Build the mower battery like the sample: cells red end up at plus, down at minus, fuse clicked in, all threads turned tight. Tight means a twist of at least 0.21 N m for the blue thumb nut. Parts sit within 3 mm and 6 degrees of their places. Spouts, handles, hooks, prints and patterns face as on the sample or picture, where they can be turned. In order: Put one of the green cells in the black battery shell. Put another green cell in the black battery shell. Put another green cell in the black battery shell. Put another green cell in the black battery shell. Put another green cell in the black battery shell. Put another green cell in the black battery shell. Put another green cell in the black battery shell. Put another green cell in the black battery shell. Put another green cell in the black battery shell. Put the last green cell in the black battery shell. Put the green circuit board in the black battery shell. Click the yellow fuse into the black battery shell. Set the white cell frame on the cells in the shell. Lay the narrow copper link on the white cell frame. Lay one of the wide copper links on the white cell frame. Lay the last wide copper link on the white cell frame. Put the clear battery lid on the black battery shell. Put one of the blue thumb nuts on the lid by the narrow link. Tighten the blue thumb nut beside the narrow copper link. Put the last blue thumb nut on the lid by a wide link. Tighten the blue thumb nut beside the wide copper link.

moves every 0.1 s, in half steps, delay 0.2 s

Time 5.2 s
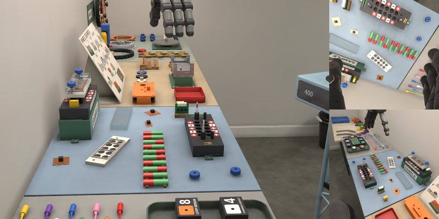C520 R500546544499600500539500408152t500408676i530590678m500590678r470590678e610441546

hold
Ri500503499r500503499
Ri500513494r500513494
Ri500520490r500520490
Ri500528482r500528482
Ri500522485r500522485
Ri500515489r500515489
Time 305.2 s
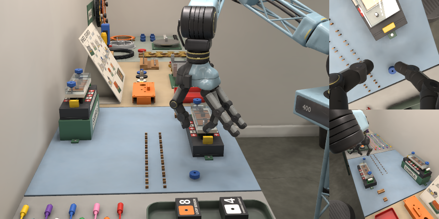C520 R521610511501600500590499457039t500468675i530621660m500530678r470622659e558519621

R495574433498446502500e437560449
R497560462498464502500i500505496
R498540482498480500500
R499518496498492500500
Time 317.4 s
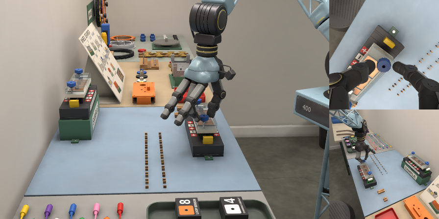C520 R528610535499600500426499432032t500471675i530625657m500527678r470625657e591483614

R502500500500416500500
R500500500500414500500e478554540
R500500500502416500500e476556538
R502502500502416500500
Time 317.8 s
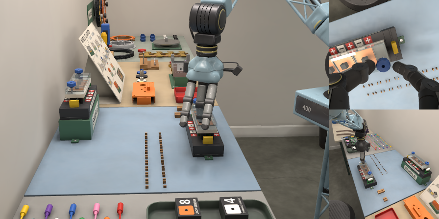C520 R528610535499600499477499403032t500471675i530625657m500527678r470625657e587494624

R502502500502416500500e480554531
R502500500500414500500
R500500500500414500500e482556529
R500500500500416500500
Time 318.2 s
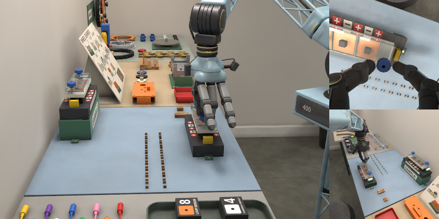C520 R529610535499600500535500407032t500471675i530625657m500527678r470625657e583505632

R502500500502416500500e481552523
R500500500502416500500
R500500500500416500500e482552519
R500502500500416500500
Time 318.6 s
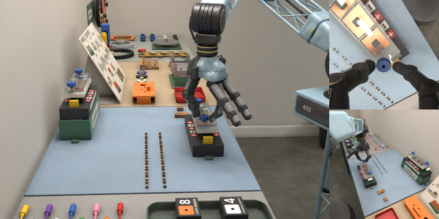C520 R529610536499600500582500443032t500471675i530625657m500527678r470625657e579516637

R500502500500416500500t500501500m500499500e483552516
R500504500502420500500t500504500m500496500
R500502500500430500500e488542511
R500500500500456500500t500504500m500496500
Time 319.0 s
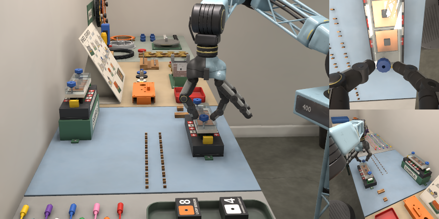C520 R529610536500600499600500498032t500471675i530625657m500526678r470625657e576527641

R500500500500486500500t500504500m500496500
R500500498500526500500t500499500m500496500
R502500500500558500500t500503499i500498502m500494498r500499501e510468491
R502500500500578500500t500507498i500493506m500488496r500495504
